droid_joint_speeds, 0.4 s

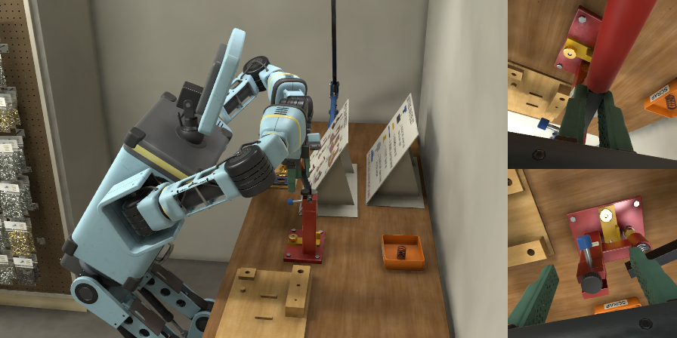R joints 152 16 -89 97 -61 95 -97, 433 -13 239, 0 1 -100, 0 100 1, 74. L joints -14 130 63 121 124 -55 -14, 447 128 194, 12 -48 -87, 97 26 -1, 14. Torso joints 314. Base. Camera 617 -1642 1041, -16 89 -42, 99 17 -3

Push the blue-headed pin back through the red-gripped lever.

[0.00, 0.00, 0.00, 0.00, 0.00, 0.00, 0.00, 0.33, -0.04, 0.18, 0.01, -0.05, -0.01, 0.11, 0.10, 1.00, 0.000, 0.000, 0.000, 0.000]
